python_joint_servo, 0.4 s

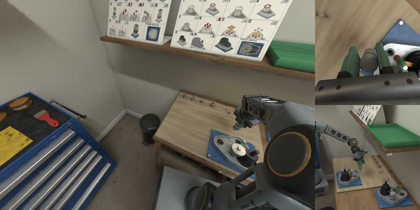R joints 16 2 119 -23 40 -128, 453 -162 945, 27 -34 -90, -80 -60 -2, 33. Torso joints 379. Base. Camera 17 189 1408, 67 19 -72, 28 -96 0
arm.servo_j([0.281, 0.037, 2.068, -0.398, 0.700, -2.228])
arm.gripper.move(0.033)
torso.move(0.379)
base.move(0.000, 0.000, 0.000)

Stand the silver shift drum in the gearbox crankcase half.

arm.servo_j([0.388, -0.071, 2.236, -0.377, 0.615, -2.327])
arm.gripper.move(0.000)
